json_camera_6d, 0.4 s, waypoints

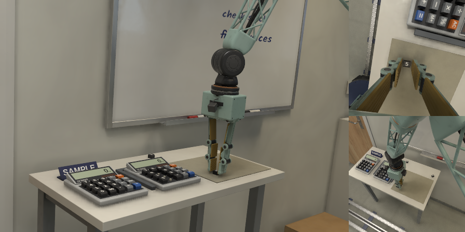R 141 162 1432, -8 98 19, -74 -18 64, 28. Base. Camera 1248, 8 -98 -19
{"arm": {"position": [0.141, 0.162, 1.432], "rotation": [-0.664, 0.090, -0.743, -0.744, -0.184, 0.643], "gripper": 0.028}, "base": [0.000, 0.000, 0.000]}

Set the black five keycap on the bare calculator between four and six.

{"arm": {"position": [0.141, 0.162, 1.432], "rotation": [-0.664, 0.090, -0.743, -0.744, -0.184, 0.643], "gripper": 0.000}, "base": [0.000, 0.000, 0.000]}
